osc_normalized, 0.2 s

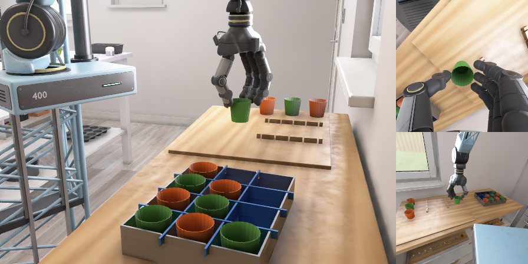R 472 336 140, 0 3 -100, 23 97 3, 51, tips 0 -37 176, 30 34 178, 0 37 178, -30 34 178. Camera 1111 -466 356, -67 68 -29, 71 70 0

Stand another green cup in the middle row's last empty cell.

[0.180, -0.226, -0.009, 0.001, -0.002, -0.046, 0.53, 0.000, 0.000, 0.000, 0.000, 0.000, 0.000, 0.000, 0.000, 0.000, 0.000, 0.000, 0.000]
